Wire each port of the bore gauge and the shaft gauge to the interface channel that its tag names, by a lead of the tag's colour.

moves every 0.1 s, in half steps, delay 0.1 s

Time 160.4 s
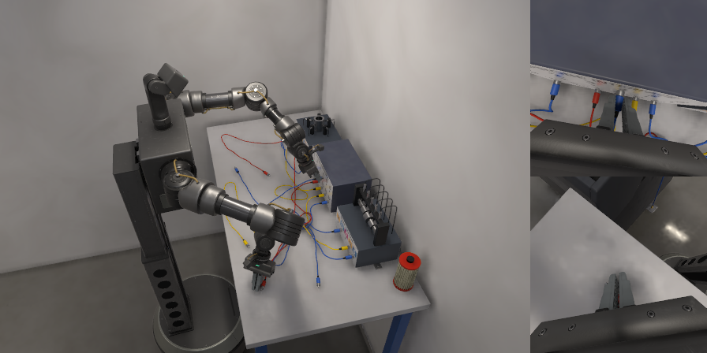C542 R477847473481589459409499542005e508744463 L551823602546588510520500402013e483732635

R492498503
hold
R499500502
R502500510
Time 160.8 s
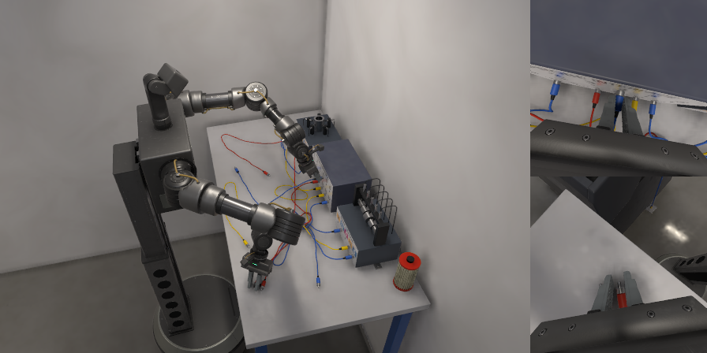C542 R476847474480589459409499542020e508745463 L551823602546588510520500402013e483732635

R506500519
R511500526
R512500529
R510500528
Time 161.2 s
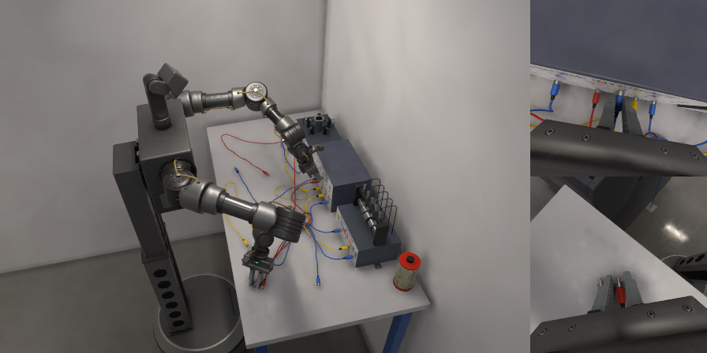C542 R478848478480589459409499542020e510745468 L551823602546588510520500402013e483732635

R509500525
hold
hold
hold
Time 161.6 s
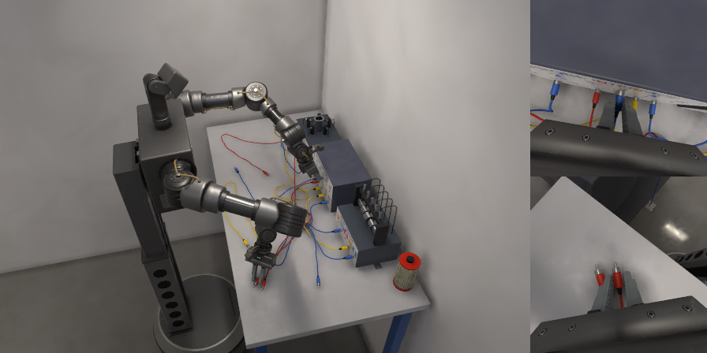C542 R479848482480589459409499542020e511745471 L551823602546588510520500402013e483732635

R499498502501500498480
R499498502
hold
hold
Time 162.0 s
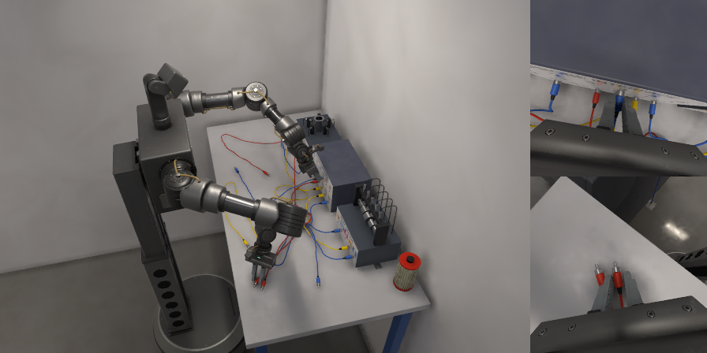C542 R479848482481589459409500542014e511745470 L551823602546588510520500402013e483732635

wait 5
R497500501
hold
hold
R499488502500498500500 L496498500500500500513
R502474505500496500500 L496496500
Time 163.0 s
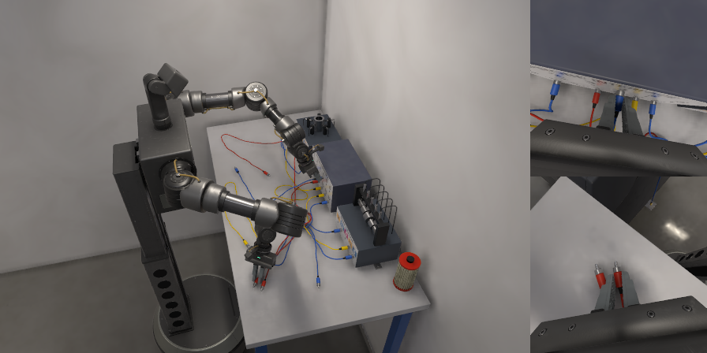C542 R479847482481589459409500541013e511744471 L551823602546588510520500402013e483732635

R510450519500488500500 L491488500
R520432535498478499500 L487476500
R531422552498468499500e521428572 L475466500500502500500
R540422562499462502500e515410596 L461464506500506500500
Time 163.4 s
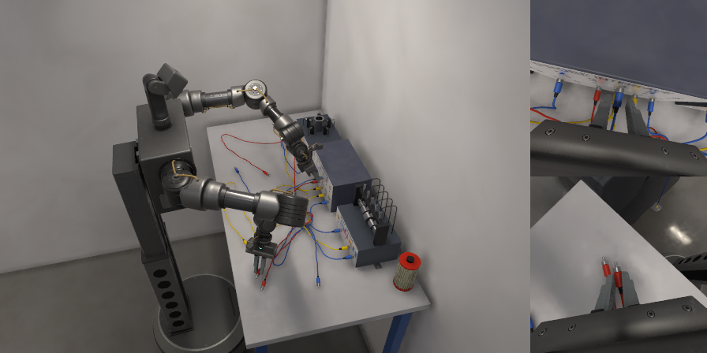C542 R483834489488589457404500527013e514734479 L548819601546588510520500402026e482728638

R543434565499460502500e509416595 L445476523500516500500
R542448567500460500500 L433490542500526500500
R540464566500460500500 L425504553499534502500
R541472564500460500500e494462576 L421510556499538502500
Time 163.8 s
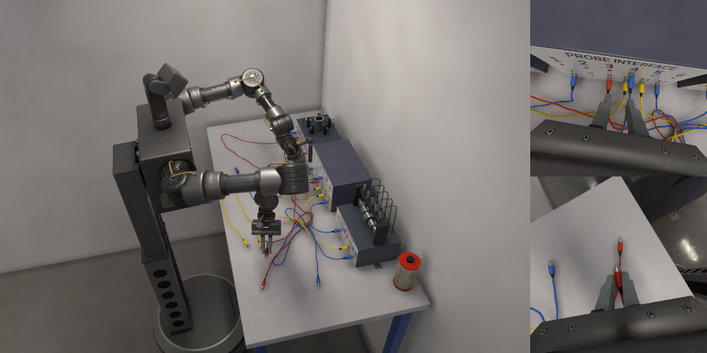C542 R492823502500589455400500498013e515720496 L534816609547588502503500400026e478723654

R541482564500460500500e490458585 L420516558499540502500
R543490565501460498500 L421522560499540502500
R542494567501460498500 L420528562499540502500
R542496567500460500500 L418536561500540500500
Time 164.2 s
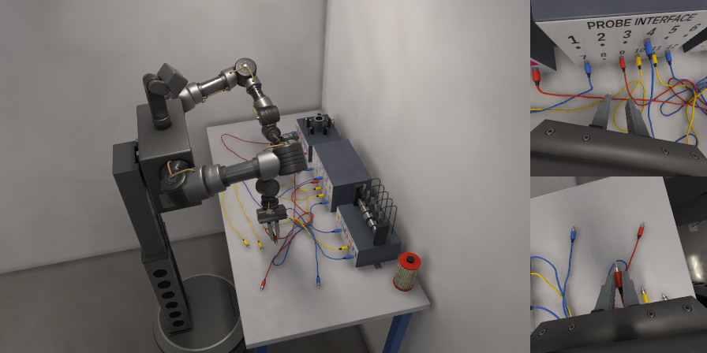C542 R501820516514589457405500470013e513714511 L518820621545589488475500403026e467724677

R542498567500460500500 L419538559500540500500
R543498565501460498500 L419538559501538503500e419546595
R542498567501460498500 L419538559499538502500
R540496566500460500500 L419538559500540500500
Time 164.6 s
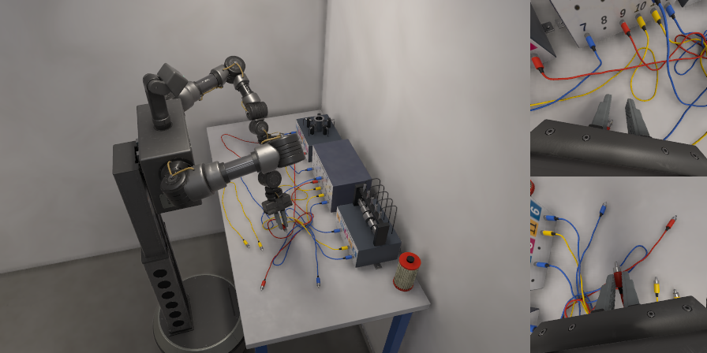C542 R510820530525589462417500444013e511713521 L501828633539589477449500414026e450733697

R541496569500460500500 L419538559500540500500e401542573
R542496567501460498500 L424536555500538500500e407540557
R540498566501460498500 L441528544500530500500
R540498566502460501500 L462518530500520500500
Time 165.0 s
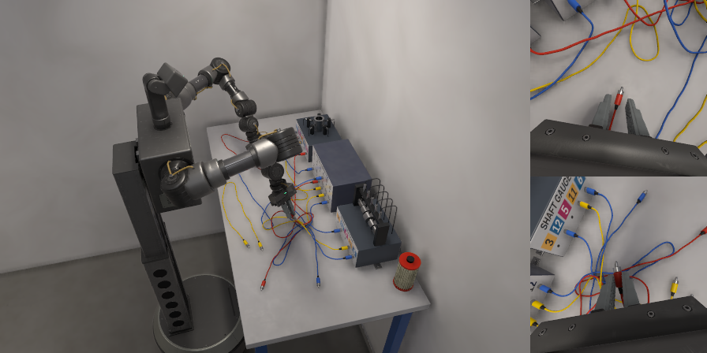C542 R518819544535589471437500422013e509713527 L486835645532589467429500430026e432739710

R540500566502460501500 L482510513
R540498566503460499500
R541498569501458498500 L501500498
R541496569500458500500
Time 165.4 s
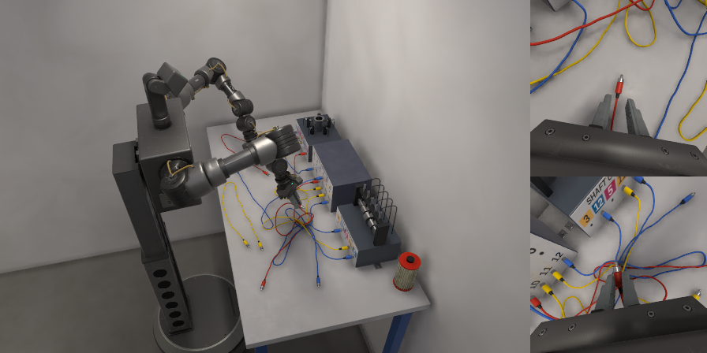C542 R527819559542589483462500407013e508713531 L483836646531589466426500433026e429740711

R538496570500460500500e500512504
R537496571501460498500e505522494
R538498570501460498500e505520494
R538498565500460500500
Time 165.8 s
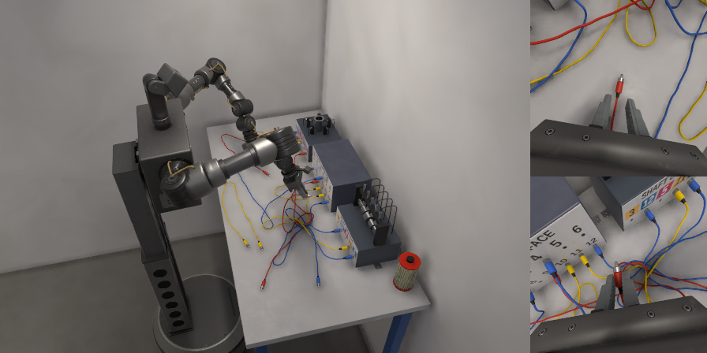C542 R535818574545589495490500400013e509716531 L483836647531589466426500433026e429740711

R536506566502460501500
R534514565503462499500
R526522550501470498500e503532506
R516524533500480500500
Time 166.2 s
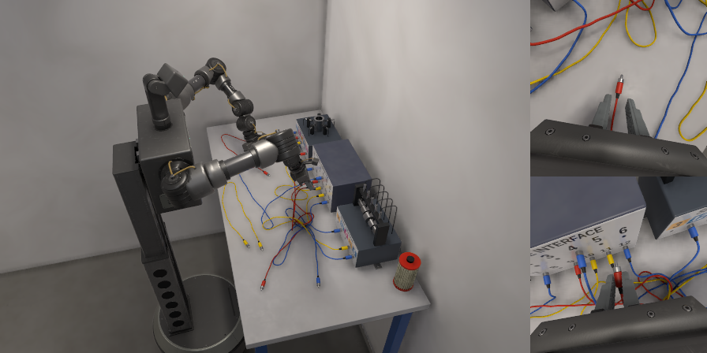C542 R542821586545589507516500401013e509721533 L483836647531589466426500433026e429740711

R508516515500490500500
R503506504
hold
hold
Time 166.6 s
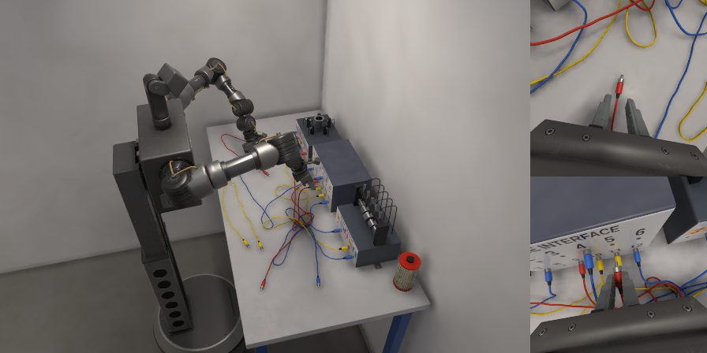C542 R543823588545589509521500402013e509723534 L483836647531589466426500433026e429740711

R522498505501500498500e506518489
R545498508e506526492
R545500505
R529500504501500498500
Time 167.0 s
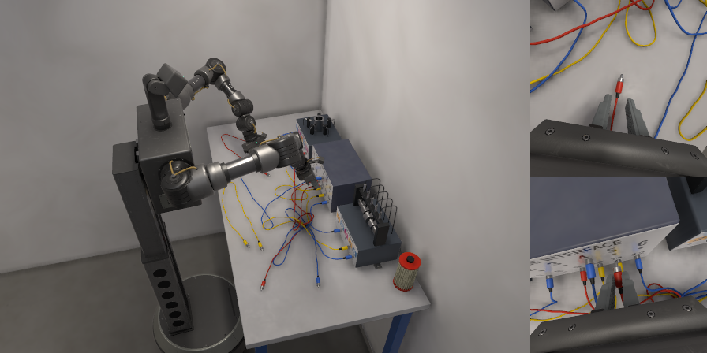C542 R549822590545589509521500402013e510726533 L483836647531589466426500433026e429740711

R521500504
R521500504502500496500
R521498504
hold
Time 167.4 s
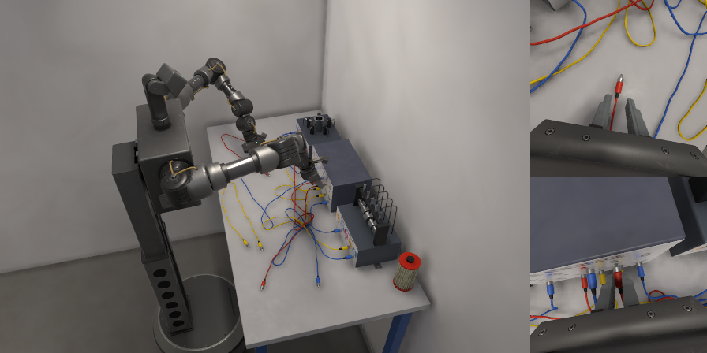C542 R551823590545589510521500402013e510728533 L483836647531589466426500433026e429740711

hold
R529498506500500500500e501512503
R540498510e501522503
R543502509503502490500e501520503
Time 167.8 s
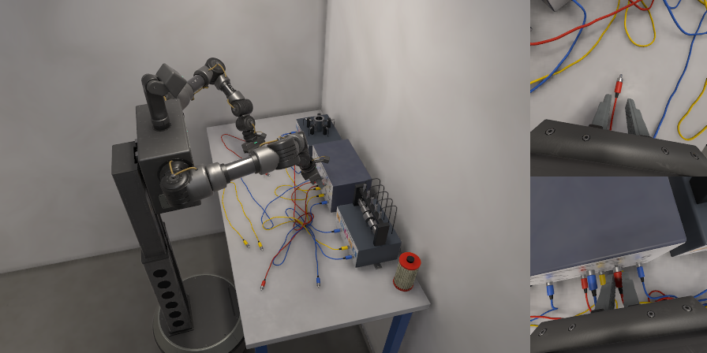C542 R553823590543590509521499402013e509730534 L483836646531589466426500433026e429740711

R537504508506502480500e503514495
R537502508505500487500e504508497
R534500509502500496500
R516498504500500500500
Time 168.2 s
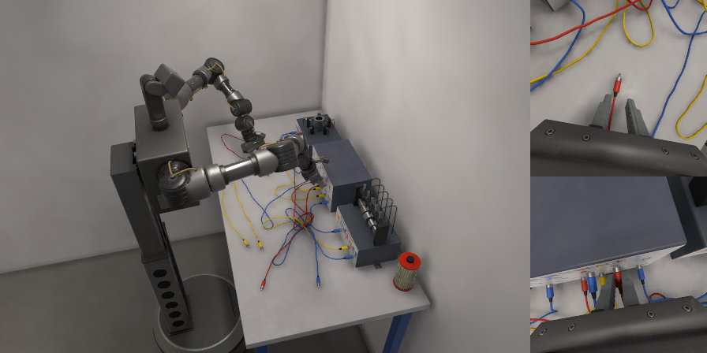C542 R553823590545589509521499402013e510731533 L482836646531589466426500433026e429740711

R497498501501502498500
R496500500
R495498502503500499500
R496498500
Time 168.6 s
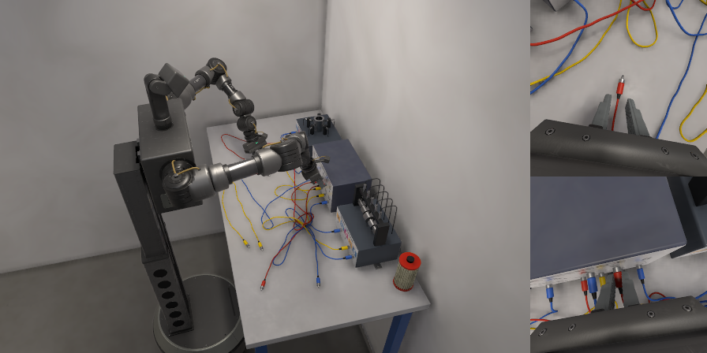C542 R553823590545589509521500402013e510730532 L484836647531589466426500433026e429740711

hold
R496498500500500500513 L500502500
L505508494
L509516487
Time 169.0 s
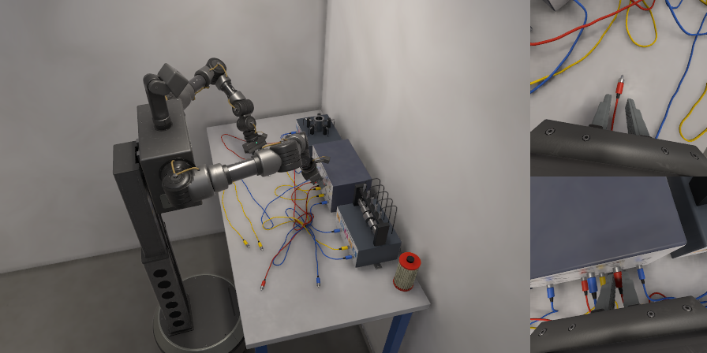C542 R553823590545589510521500402014e510730532 L484837647531589466426500433026e429740711

R492488498 L517528477
R488476496 L522538471
R480466490500504500500 L521540477
R475464478500508500500 L511534488
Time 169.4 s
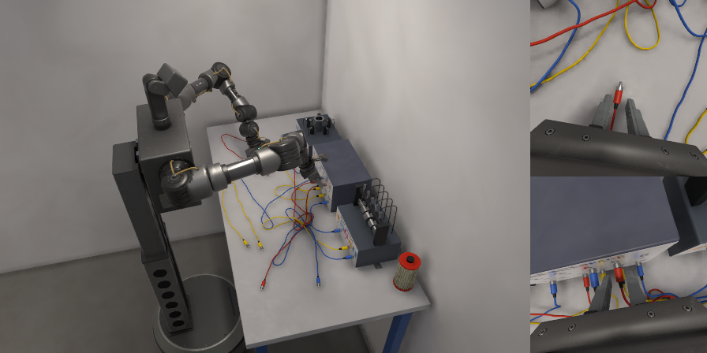C542 R550818590545589509520500402026e510727531 L488844642530589466426500433026e436746707

R477476458500518500500 L503522495
R482490439500528500500 L498514499500500500474
R491504427500536500500e507496474
R496510421499540502500e507500479 L501500498e505494498
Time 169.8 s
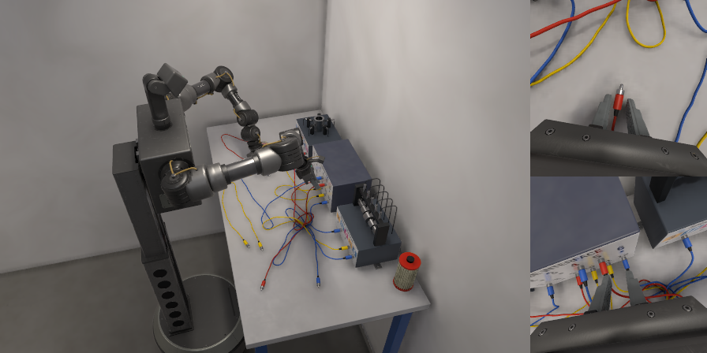C542 R546815580546589503505500400026e512724526 L488848641530589466426500433026e437748706

R499512420499542502500 L503490499
R497514419499542502500 L505478498501498498500
R494516420500540500500e506502476 L512456495500492500500
R492516419500540500500e503490481 L523436490500484500500
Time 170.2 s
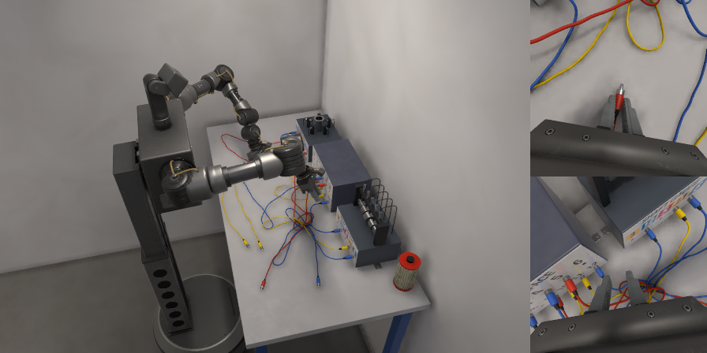C542 R546819562544589488472501404026e513725519 L489843641531589467428500431013e438745706

R494516420498540499500 L540432485500476500500
R494518420497540501500 L550440478502470501500
R494520420499540502500e504500475 L558454476502464501500
R497520419500542500500e502492479 L560468475500464500500
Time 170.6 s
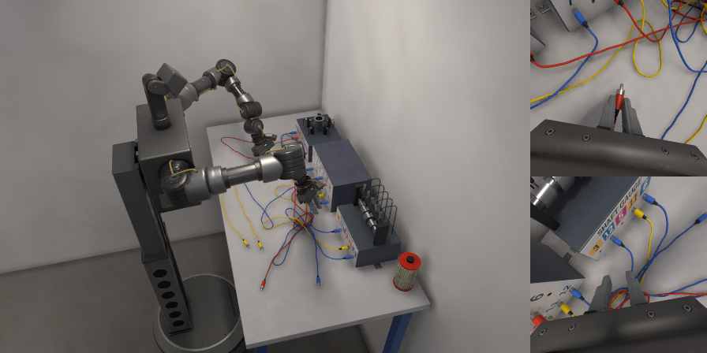C542 R544822547539589477449500414026e514725516 L497832637536589473440500420013e442739703

R496518421500542500500 L559474477500464500500
R492518424500540500500 L556476479500464500500
R491518423500540500500 L557474478500462500500
R492518421499540502500 L559476477501462498500
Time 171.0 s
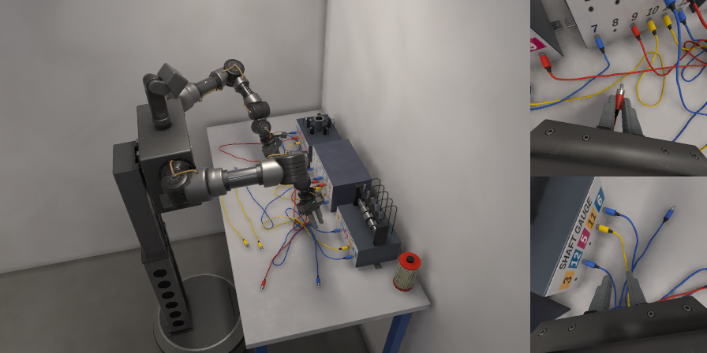C542 R543826529530589465424500435026e515727507 L511826632543589485467500406013e456734692

R494518420499540502500 L560474475501462498500
R493520422500540500500 L558476476500462500500e553476433
R492520424500540500500 L557476478500464500500
R492518424500542500500 L556478479500464500500
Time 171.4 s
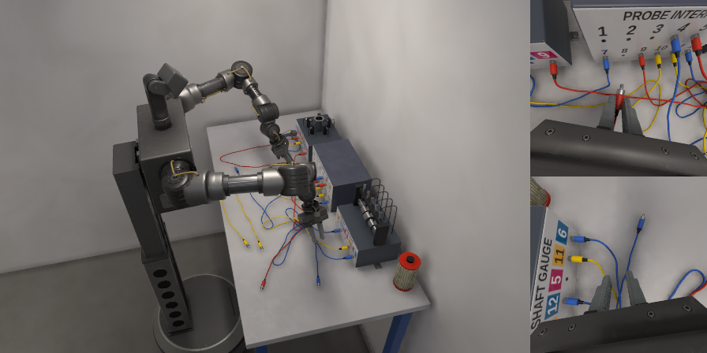C542 R542830513518589458408500460026e516730498 L524821627545589497493500400013e467730679

R491518423500542500500 L554492479500464500500
R492518424500540500500 L551506479500466500500
R493518427500538500500e495512457 L540518485502474501500
R493518431500538500500 L526520489501482498500
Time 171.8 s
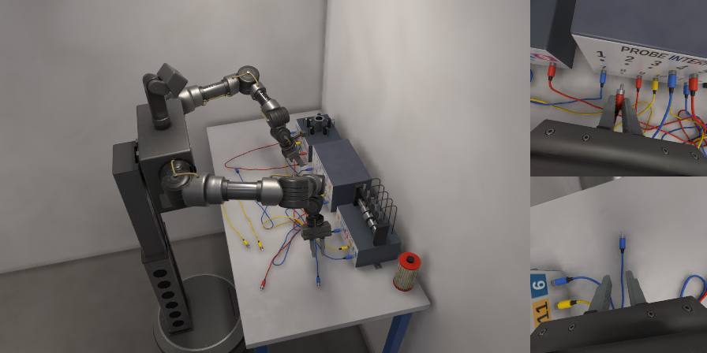C542 R541834499507589455401500485026e516733490 L533820624545589506515500401013e473730668

R492512446500530500500 L512514495501490498500
R493508465500520500500
R496502482500510500500
hold
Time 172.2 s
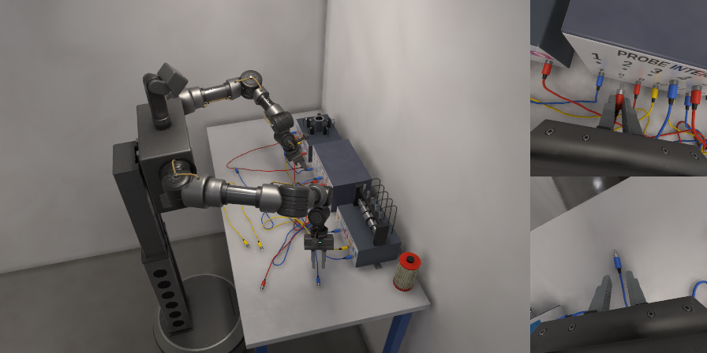C542 R539836488498589455400500505026e514736482 L536823623545589510521500402013e476733662

hold
hold
hold
hold
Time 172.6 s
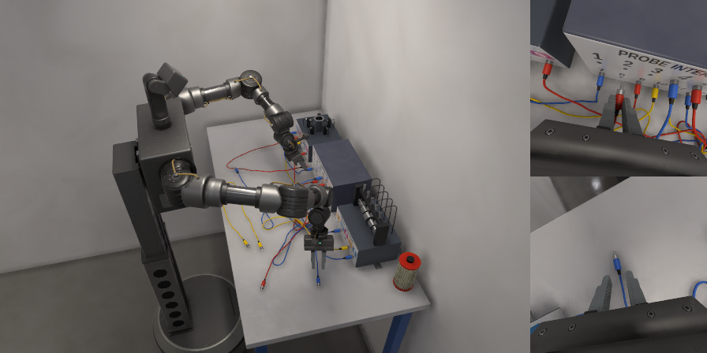C542 R539836488498589455400500505026e514736482 L536823623545589510521500402013e476733662

L521500504
L540500510499500497500
L540500510
L526500507
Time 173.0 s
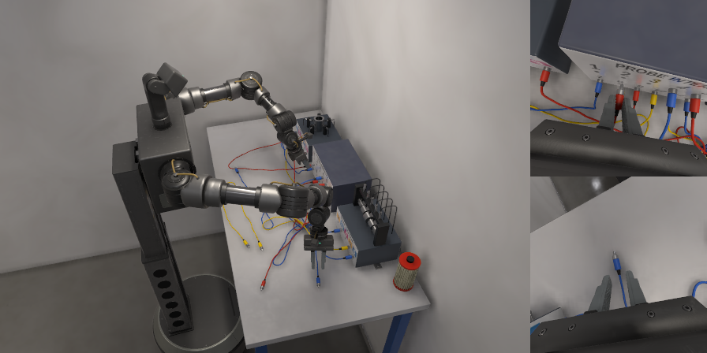C542 R539836488498589455400500505026e514736482 L542823624545589510521500402013e476734661

L522500505501500498500
L525500504
L538500509500500496500
L548500512501500494500
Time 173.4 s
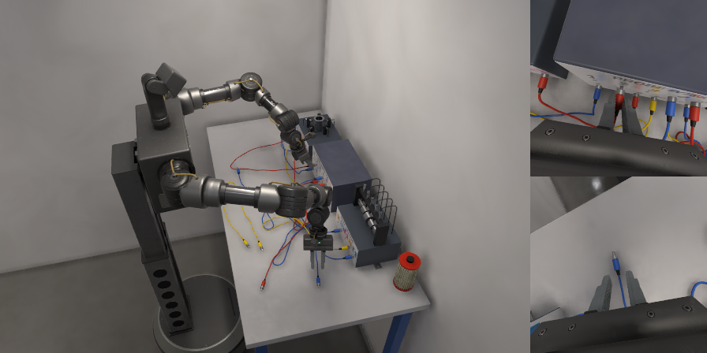C542 R538836488498589455400500505026e514736482 L544823625544589509520500402013e477735659

L548500512
L542502511
L518502505501498494500
L499500502499498497500
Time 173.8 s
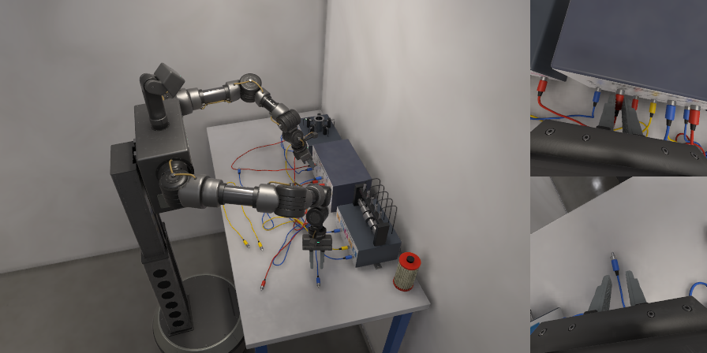C542 R538836488498589455400501505026e514736482 L545823625544589509520500402013e477735658

L496500500
hold
hold
R497506492 L498500499500500500513
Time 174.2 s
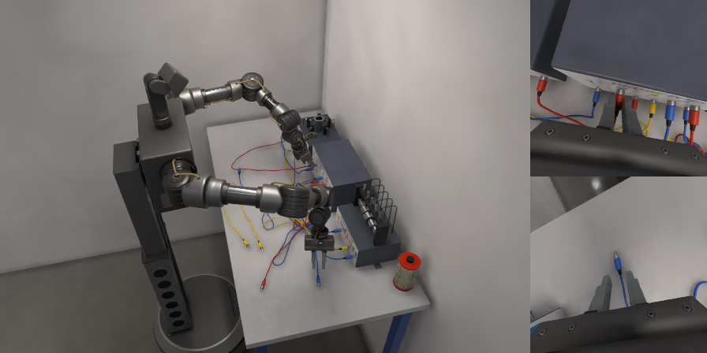C542 R539836488498589455400500505026e515736482 L545823625545589509521500402013e477734660

R500516482498498499500 L496498498
R500530470 L492490498
R499538463500496500500 L486478497
R496536469 L475464496500498500500
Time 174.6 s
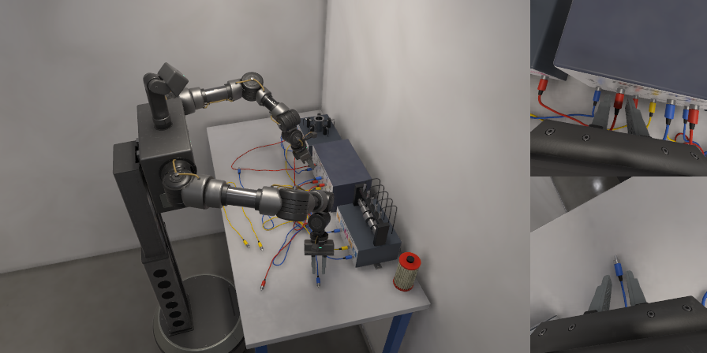C542 R540842483498589454400500504026e514739479 L544821625545589509521500402026e476733660

R496532482 L459460497500494500500
R499522493 L444472503500484500500e495472509
R500516500500498500474 L434490510500474500500e497484505
L427502514500466500500e500484496
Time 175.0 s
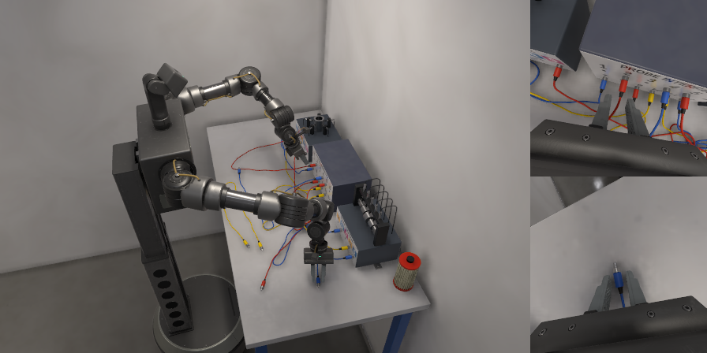C542 R539847480499589454400500503026e513743479 L533815625544589514531500405026e475728663

L425506515499462502500e504474484
R500488500 L423510514499460502500e508466472
R500474504500498500500 L423508514502460501500e510458460
R501452516500490500500e504460502 L419510516502460501500e509464462
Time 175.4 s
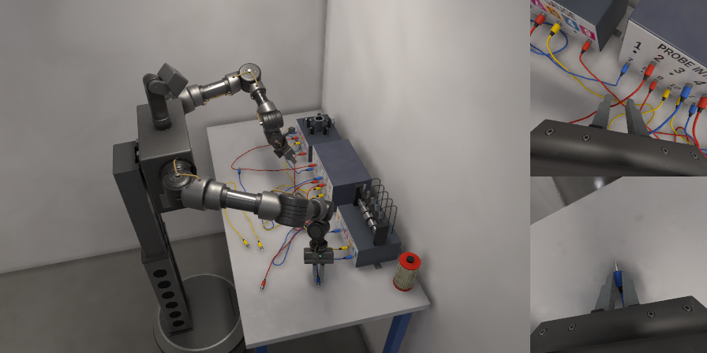C542 R539846481499589454400500502013e513743478 L520817628539589524553499415026e476724660

R501434532500482500500e503446506 L419514516499460502500e508476463
R505418550500474500500 L418518518499460502500e509482462
R503418563500468500500 L420522519501460503500e510486455
R504430565500464500500e503444533 L421526517501462503500e510494460
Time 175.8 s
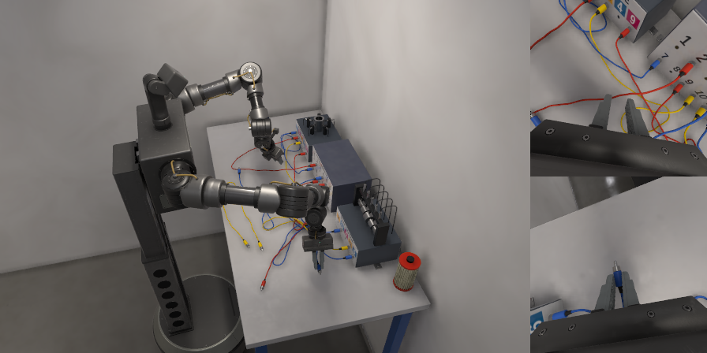C542 R540830490507589455401500484013e514730480 L501820631530589535577500436026e478717651

R508446567500462500500e503442547 L421528513500460500500e510508467
R506464566499464502500e503454551 L421528513500460500500e509522478
R506474571500462500500 L421528513499460502500e508518475
R508484572500462500500 L420528515499462502500e508510472
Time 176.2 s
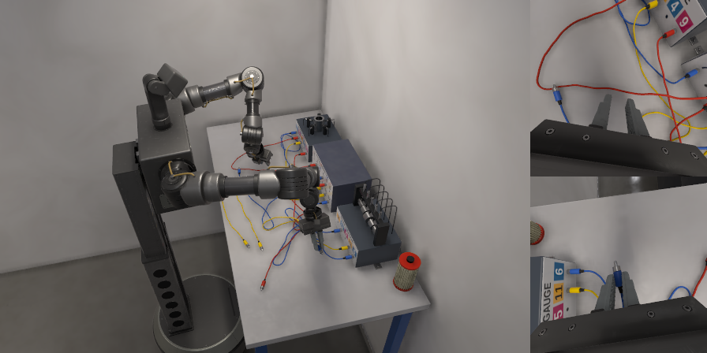C542 R541821504519589459409500458013e514720490 L484826634519589541592500460026e480720645

R506492571500462500500 L420526515500462500500e507518474
R506496571500462500500 L419528512502460501500
R506496571500460500500 L419528512501460503500
R506496571500462500500 L422528511499462502500
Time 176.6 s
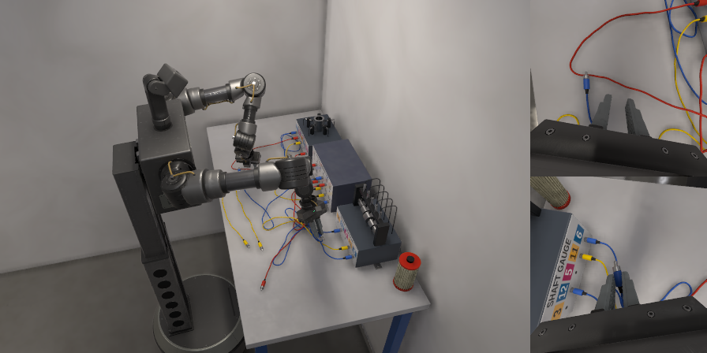C542 R543820519530589465425500434013e515718499 L468832637506589545599500487026e481725641

R504496574503462499500 L426526511500464500500
R504496574503462499500 L443520509500472500500
R505496573500460500500 L461514506500480500500
R505498573500460500500 L478506502
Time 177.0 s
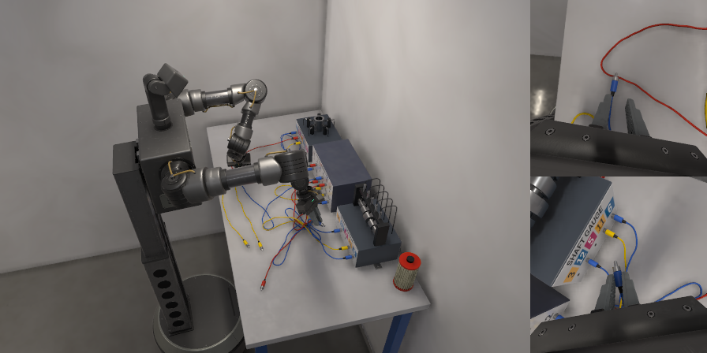C542 R544819533537589474443500418013e514718504 L456836639498589545600500506026e482731642

R503498572500462500500
R503496572501462498500
R503496572500462500500
R503496572502462501500
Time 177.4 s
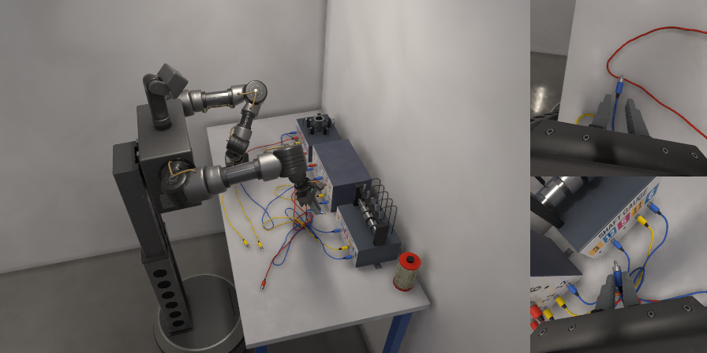C542 R544818549544589487471500404013e514718512 L455836639496589545600500509026e481733643

R502496573502462501500
R503496572501462498500
R503500572500462500500
R503508572500462500500
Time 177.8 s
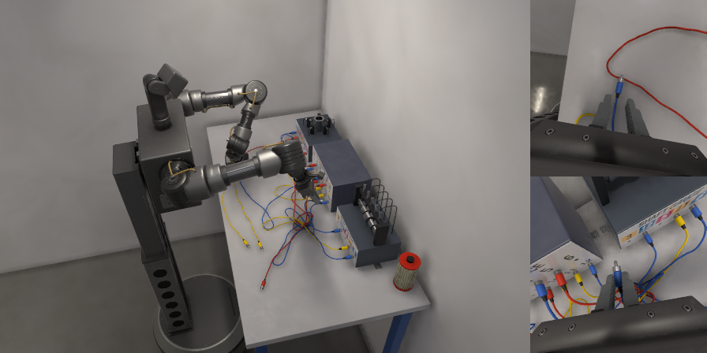C542 R545818563546589498495500400013e513718516 L455836639496589545600500508026e481733643

R501516568500464500500
R499522554503472499500
R499522536503480499500
R500514518 L500500500500498500500
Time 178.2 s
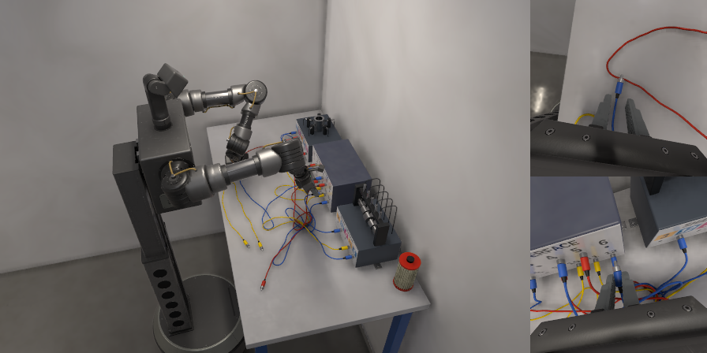C542 R545821575545589508518500402013e513721521 L455836639496589545600500508026e481733643

hold
R500500500500500500500
L498500499
R503500499
R523498503
R542498506501500498500
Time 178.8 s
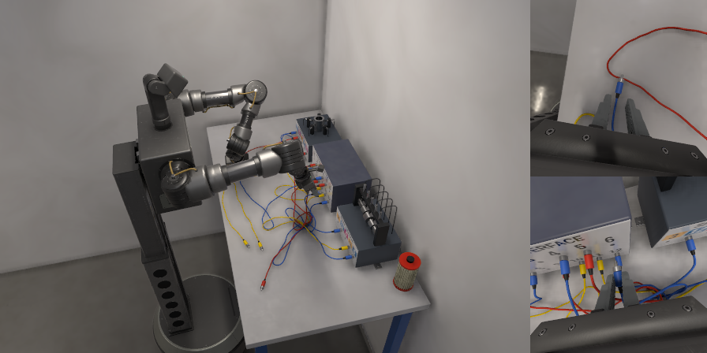C542 R546823577545589510521500402013e513723522 L455836639496589545600500509026e481733643

R537500506
R525500504
R522500505499500497500
R527500505
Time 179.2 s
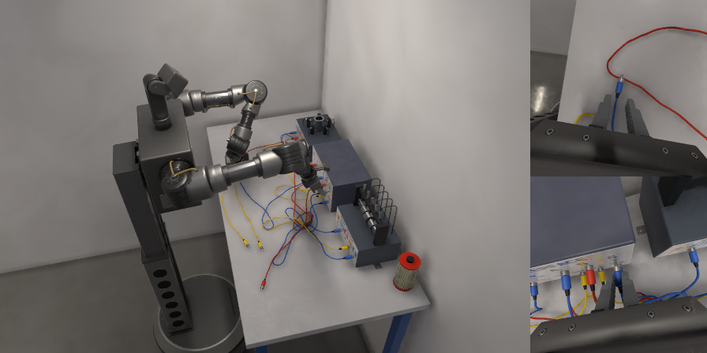C542 R553823578545589510521500402013e513725523 L455836639496589545600500509026e481733643

R537500508500500496500e501518503
R547500509503500495500e505526496
R550500508e504520493
R544502507e503510499
